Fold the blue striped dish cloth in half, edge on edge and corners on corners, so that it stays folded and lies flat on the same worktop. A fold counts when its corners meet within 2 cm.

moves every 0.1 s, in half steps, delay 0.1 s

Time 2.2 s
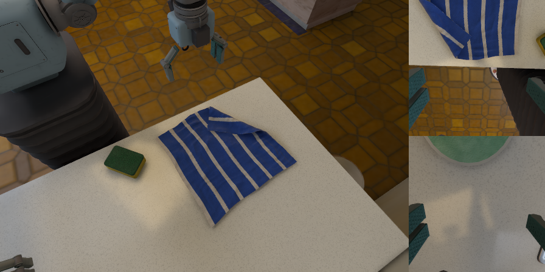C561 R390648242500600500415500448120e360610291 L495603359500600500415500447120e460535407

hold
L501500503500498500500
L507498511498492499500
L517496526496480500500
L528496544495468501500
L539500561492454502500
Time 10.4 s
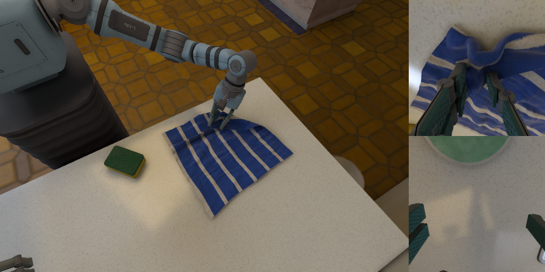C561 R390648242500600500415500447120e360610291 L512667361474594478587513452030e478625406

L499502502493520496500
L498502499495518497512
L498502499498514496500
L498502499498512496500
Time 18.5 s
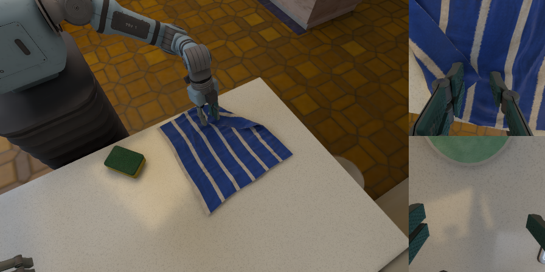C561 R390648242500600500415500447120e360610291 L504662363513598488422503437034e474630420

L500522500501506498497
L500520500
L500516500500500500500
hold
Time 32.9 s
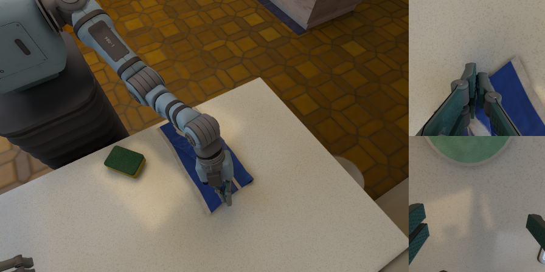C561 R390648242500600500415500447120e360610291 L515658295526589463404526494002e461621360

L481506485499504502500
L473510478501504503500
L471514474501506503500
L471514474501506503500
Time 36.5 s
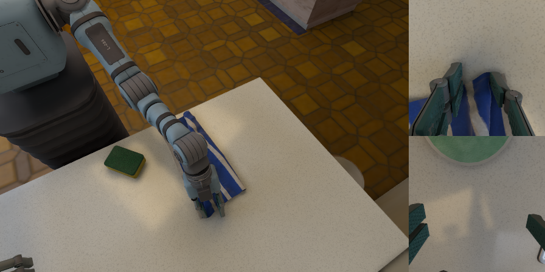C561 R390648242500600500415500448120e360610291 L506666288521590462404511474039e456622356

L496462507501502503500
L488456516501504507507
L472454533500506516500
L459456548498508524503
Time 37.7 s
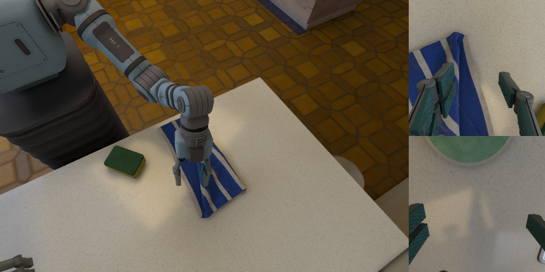C561 R390648242500600500415500448120e360610291 L492648304492591460403484483058e463627367

L489502519498506499500
L479506541497514494500
L470510566493520489500
L462512582492526486497
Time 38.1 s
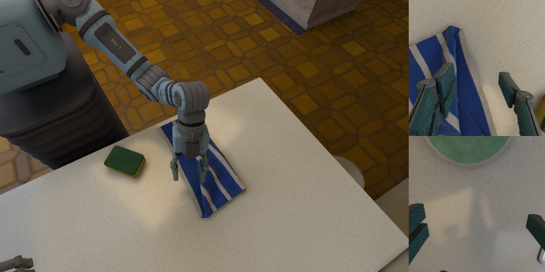C561 R390649242500600500415500447120e360610291 L489649311493590458401488491058e464633375

L457514591490528485500
R499498502 L455516592493530484496
L454516589502530485500
L455516587511530485500
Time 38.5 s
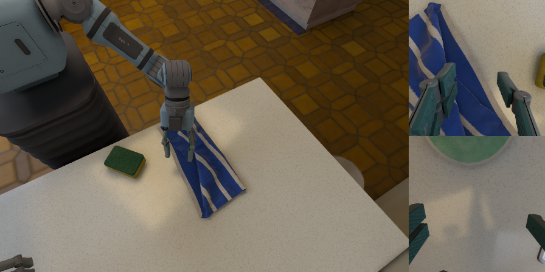C561 R390648242500600500415500448120e360610290 L481652328496589454400500508054e466640393

L458514582516530488500
L460512578515528490500
L466510568514524492497
L474508550510518494500
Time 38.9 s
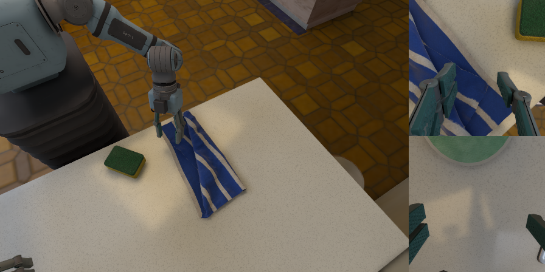C561 R390648242500600500415500448120e360610290 L472654345498593463405510529051e469638414

L487504527508510498500
hold
hold
hold
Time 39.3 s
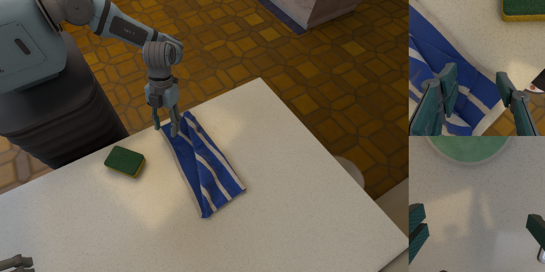C561 R390648242500600500415500448120e360610291 L470655349498594466406510533051e469637416

hold
L513504489496496500500
L530508476493492501500
L547510462495486501500
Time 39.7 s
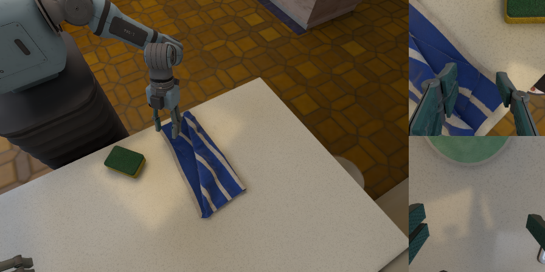C561 R390648242500600500415500447120e360610291 L472656347498593464406510531051e469637416

L557512449499482502500
L559514444501480503500
L560514442500480500503
L559514444501480498500
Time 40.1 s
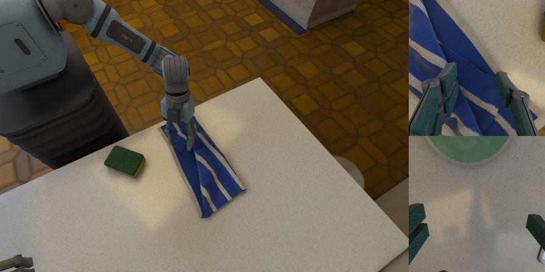C561 R390648242500600500415500447120e360610291 L485659336499593464402506519053e467641401

L560514447504480500500
L554516455510482499500
L541518464513486498500
L526522478513490498500
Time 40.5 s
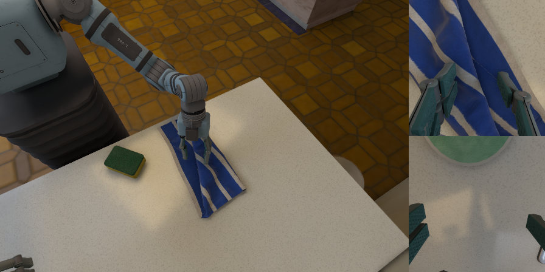C561 R390648242500600500415500447120e360610291 L495662327501595469400504509054e465639388

L516524488511494497500
L511522497509498496500
L511518501506500497500
L510514503504500498500
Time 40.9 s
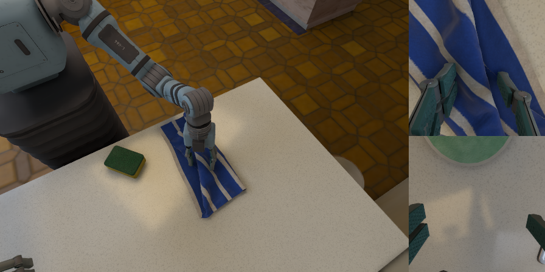C561 R390648242500600500415500447120e360610291 L498667324502597477400503506054e464637381

L508508502
hold
L504506500
hold
L502504501
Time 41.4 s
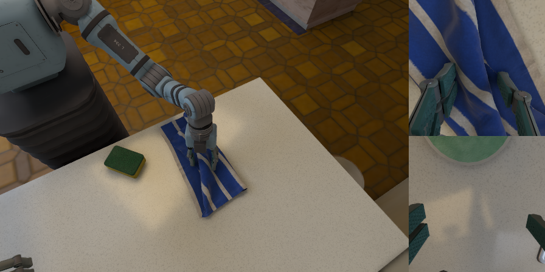C561 R390648242500600500415500448120e360610291 L499668325503597477400504506054e464637380

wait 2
L500506500500498500505
L496506500500496500512
L494506499500496500500
L494506499500496500506
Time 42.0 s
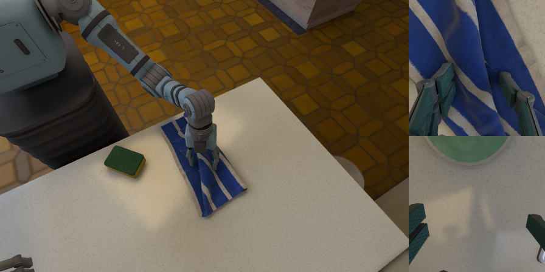C561 R390648242500600500415500447120e360610291 L499668325503597478400504504066e463637380

L494506499500496500500
L492504498499496502505
L492506498
L494504499500498500500
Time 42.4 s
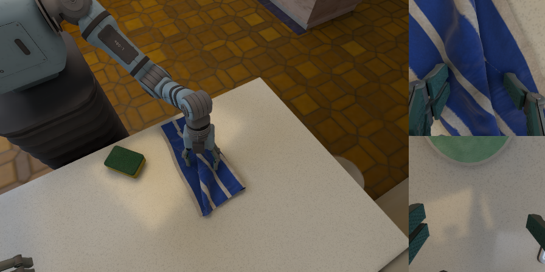C561 R390648242500600500415500447120e360610291 L498669324503597477400503502077e462638380

L496504500
hold
hold
L497506498499498502505
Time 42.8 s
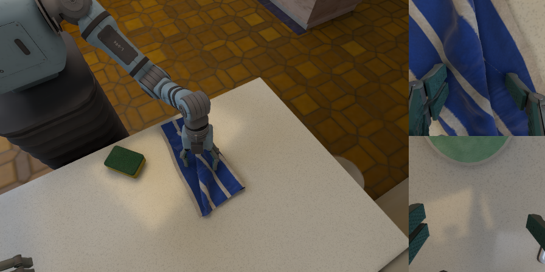C561 R390648242500600500415500447120e360610291 L497669324503597478400504501077e462639380

L494506499499498502510
L494508499501498503500
L495506497502498501506
L495506497500498500500
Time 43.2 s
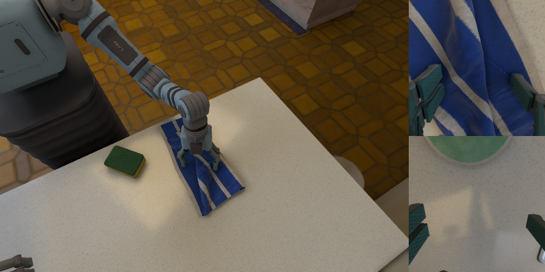C561 R390648242500600500415500448120e360610291 L496669324503597478400503500090e461639380

L494506499500498500505
L494506499
L494504499499498502504
L494506499
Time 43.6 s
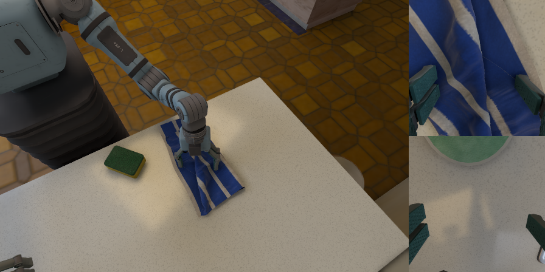C561 R390648242500600500415500447120e360610291 L495670324503598478400503499101e460640380

L495506497500498500500
hold
hold
hold
